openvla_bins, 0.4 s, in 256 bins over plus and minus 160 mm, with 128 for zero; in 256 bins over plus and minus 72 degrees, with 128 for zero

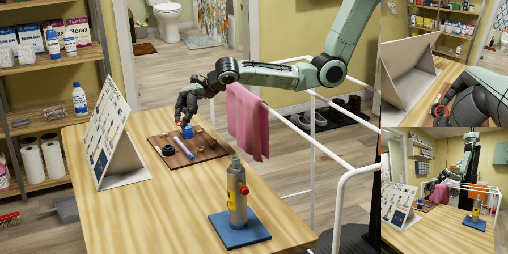R -34 -22 1642, -36 90 24, -42 -38 82, 13, tips 20 33 149, 21 77 150, 8 53 88, -13 49 78. Camera 830, -8 -90 -42

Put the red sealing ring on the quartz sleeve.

155 132 45 131 121 118 27 128 128 128 128 127 128 128 128 128 128 128 128
